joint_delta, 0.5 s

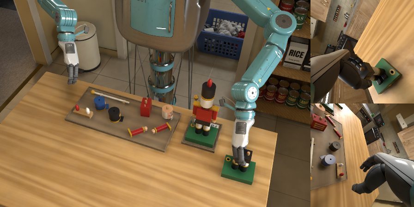R joints 49 53 -60 119 42 -64 15, 461 -203 1081, 17 -19 -97, 74 67 0, 55, tips 15 12 124, 21 81 125, 4 82 125. L joints 50 65 -68 82 38 -45 34, 509 506 1001, -2 30 -95, -100 -5 0, 50, tips 15 -14 124, 21 -79 125, 4 -79 125. Torso joints 481. Base. Camera 1231 488 1972, -62 -27 -73, -39 92 -1

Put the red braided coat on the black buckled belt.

R500500500499500500500501t500500500i500499500m500500500 L540518518522547454455512t500508500i500492500m500492500
